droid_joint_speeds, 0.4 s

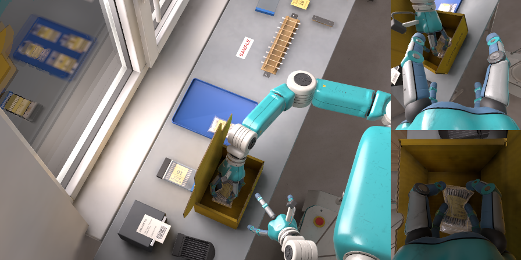R joints 102 22 -56 75 -87 69 -59, 527 135 54, 3 61 -79, 67 -61 -44, 53, tips 0 -33 123, 33 0 123, 0 34 123, -33 0 123. L joints 6 118 46 141 114 -44 135, 370 177 159, 50 -55 -67, -56 -80 23, 126, tips 0 73 123, 73 0 123, 0 -73 123, -73 0 123. Torso joints 155. Base. Camera 369 661 1808, 17 -36 -92, -93 -36 -3

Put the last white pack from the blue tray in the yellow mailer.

[0.02, -0.03, 0.00, -0.04, 0.01, 0.01, -0.01, 0.48, 0.000, -0.014, 0.000, 0.013, 0.000, 0.000, 0.000, 0.009, 0.000, -0.016, 0.000, 0.000, 0.00, 0.00, 0.00, 0.00, 0.00, 0.00, 0.00, 0.00, 0.000, 0.000, 0.000, 0.000, 0.000, 0.000, 0.000, 0.000, 0.000, 0.000, 0.000, 0.000, 0.000, 0.000, 0.000, 0.000]
